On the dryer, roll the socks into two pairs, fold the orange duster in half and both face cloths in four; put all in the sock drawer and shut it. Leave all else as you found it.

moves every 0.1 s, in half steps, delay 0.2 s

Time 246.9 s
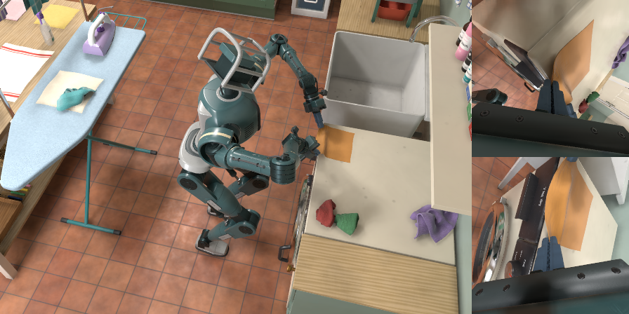C552 R590894566561572532567431527001e538815486 L596895602529572437539431439002e550859705

R518476496504500516500e485470508 L518478496504500518500
R520476498504500516500e492486501 L520480496504500518500
R520480496504500518500e496494498 L520482496504500520500
R521484493504500520500 L520484496504500520500
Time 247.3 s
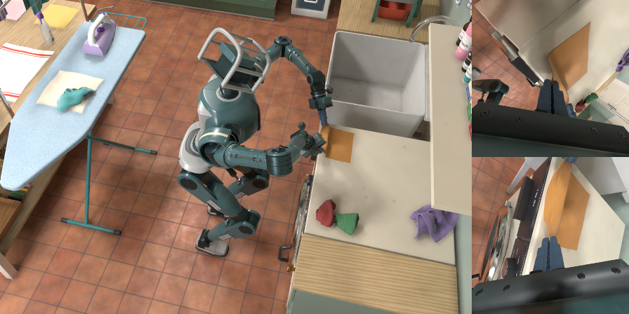C552 R593888565553578534574438526001e535809487 L600890601520577440547439437002e557859701

R521486493504500520500 L522486495505500522500
R523488493505500522500 L524488495505500524500
R523490493505500522500 L526490495505500524500
R523492493505500522500 L526492495505500524500
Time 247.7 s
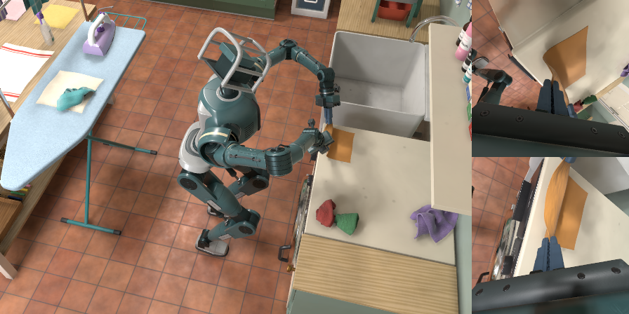C552 R598884564542583537582448524001e536811486 L604887600508581442556449435002e564859694

R523494493505502522500 L526494495505500524500
R523498493505502522500 L524496495505498524500
R524502495505500522500 L524500495507498523500
R524506495505500522500 L524504495507500523500e530490460
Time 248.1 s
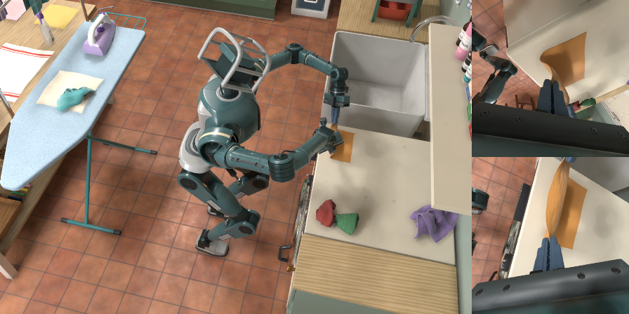C552 R603883563528587540590462521001e540817486 L610885599493584445564462433002e571859687

R523510493505500522500 L526508495505500524500
R521512493505500522500 L526512495505500524500
R521514493505502522500 L524514495507500523500
R523516493505502522500 L524514495507500523500
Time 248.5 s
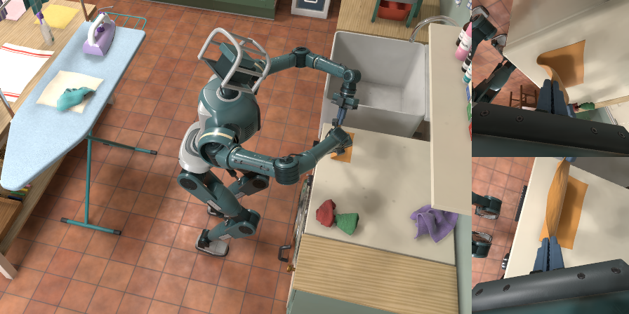C552 R608884562513589544595476521001e545825489 L615886597478583449570477432002e577858678

R523516493505500522500 L524514497505500524500
R523516493505500522500 L524514497505500524500
R521516493502500520500 L524514495507500521500
R521516493502500520500 L524514495507500521500
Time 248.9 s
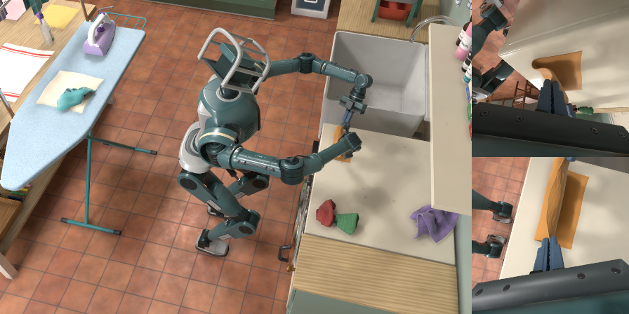C552 R613887561499588547598491520001e551832495 L620889596463580452572492431002e582858667

R521514493502502520500 L522514497506500519500
R518514496504502518500 L520512498506498517500
R514510496503500512500 L514510498504498514500
R509508495501500508500 L510508499503500510500
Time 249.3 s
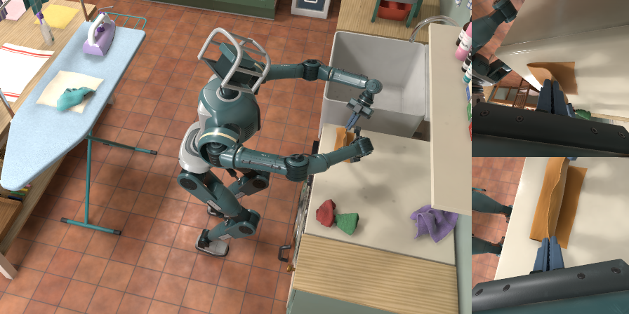C552 R617890560486586550598505519001e556838505 L625892595451575455572506431002e585857654

hold
hold
L500500502
hold
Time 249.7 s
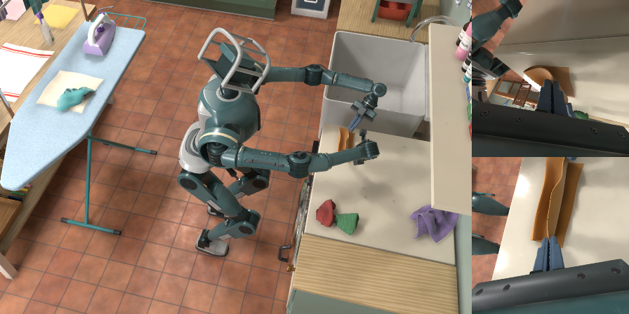C552 R619891560482584551598509520001e557841508 L626893595447573457572512432002e586856649

hold
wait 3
R498500500
R494502501 L498502502
R490502501 L494502501
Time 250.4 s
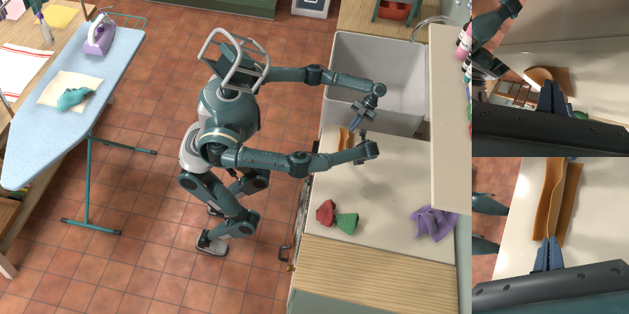C552 R619891560482584551598509520001e557840508 L626893595447573457572512432002e586856649

R486504504 L494504501
R486504504 L494504501
R487504506500500502500 L494504501500500502500
R490502503 L494504501
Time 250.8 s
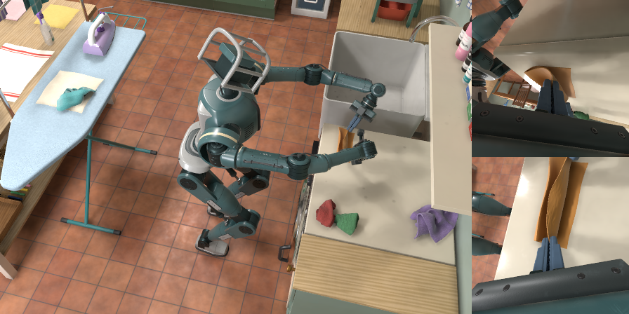C552 R616892560482584551598509520001e556840505 L625893595447573457572512432002e586857651

R492502503 L496504500
L498504500
hold
R500500500
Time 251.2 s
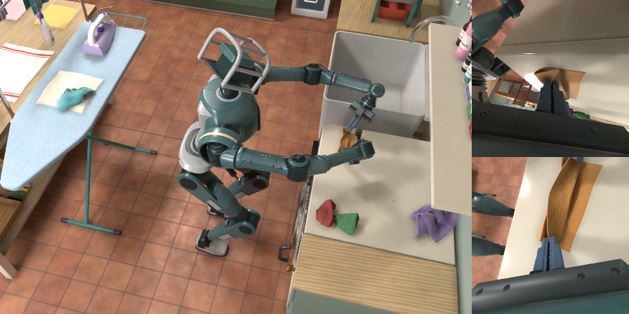C552 R615893561481584551598510520001e556839503 L624894595446572457572512432002e586858652

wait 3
R500498500500504500500 L500498500500494498500
R500496500498510500500 L500496500502488498500
R502492500496516498500 L500494500502480498500
R504490500496520496500e488472481 L500490498502474496500
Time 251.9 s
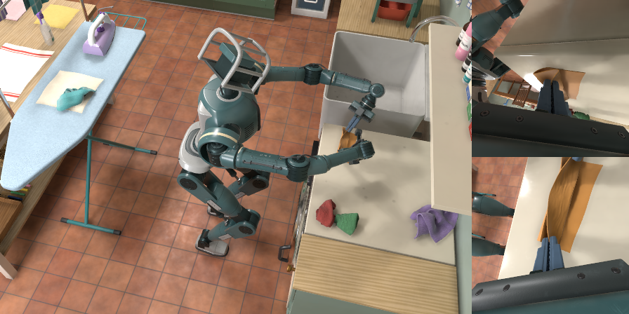C552 R615892561482584551598510518001e555839502 L624894595449573455574512434002e585859655

R504484498496524496500 L500484500503468494500
R502478498496528496500 L498476502503466494500
R500474500496528496500 L498472500503466494500
R500470500494528497500 L498472502503466494500
